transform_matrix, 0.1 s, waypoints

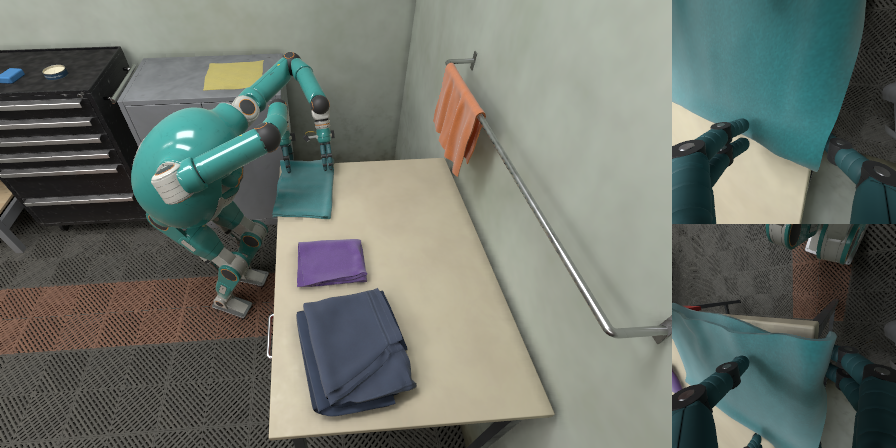R 298 181 812, 27 -39 -88, -33 82 -46, 77, tips 0 -47 146, 12 47 147, -12 47 146. L 445 237 819, 23 -37 -90, -34 84 -43, 76, tips 0 47 146, 12 -46 147, -12 -46 146. Base. Camera 852 -925 1802, -20 64 -74, 95 30 0
right matrix: -0.905 -0.332 0.266 0.298 -0.416 0.821 -0.390 0.181 -0.089 -0.464 -0.882 0.812; gripper: 0.077; thumb: 0.000 -0.047 0.146; index: 0.012 0.047 0.147; middle: -0.012 0.047 0.146
left matrix: -0.913 -0.335 0.234 0.445 -0.403 0.837 -0.370 0.237 -0.072 -0.432 -0.899 0.819; gripper: 0.076; thumb: 0.000 0.047 0.146; index: 0.012 -0.046 0.147; middle: -0.012 -0.046 0.146
base: 0.000 0.000 0.000

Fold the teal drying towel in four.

right matrix: -0.902 -0.338 0.269 0.298 -0.423 0.818 -0.389 0.181 -0.089 -0.465 -0.881 0.818; gripper: 0.070; thumb: 0.000 -0.044 0.146; index: 0.012 0.042 0.147; middle: -0.012 0.041 0.146
left matrix: -0.913 -0.335 0.234 0.444 -0.402 0.837 -0.371 0.239 -0.072 -0.432 -0.899 0.825; gripper: 0.068; thumb: 0.000 0.043 0.146; index: 0.012 -0.041 0.147; middle: -0.012 -0.041 0.146
